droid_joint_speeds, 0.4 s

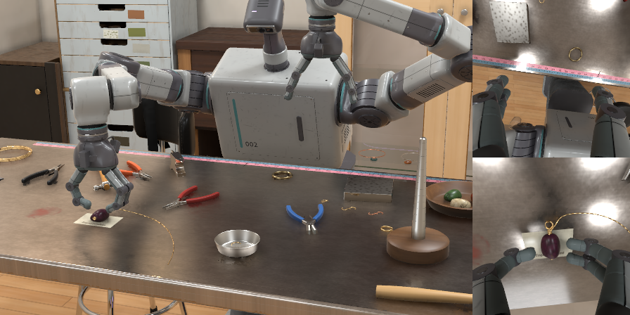R joints 131 15 -106 52 113 -91 -53, 814 -166 21, 5 5 -100, 2 100 5, 42, tips 0 -31 129, 12 29 131, -12 29 130. L joints 158 53 -95 108 -51 111 -22, 410 190 187, 0 0 -100, 10 -99 0, 126, tips 0 75 146, 12 -74 147, -12 -74 147. Torso joints 97. Camera 2113 618 617, -89 -33 -31, -34 94 -3

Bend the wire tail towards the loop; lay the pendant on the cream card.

[0.38, 0.25, -0.01, 0.45, 0.19, -0.16, 0.21, 0.66, 0.000, 0.000, 0.000, 0.000, 0.000, 0.000, 0.000, 0.000, 0.000, 0.01, 0.00, 0.00, -0.01, 0.00, 0.01, 0.00, 0.00, 0.000, 0.000, 0.000, 0.000, 0.000, 0.000, 0.000, 0.000, 0.000, -0.003]
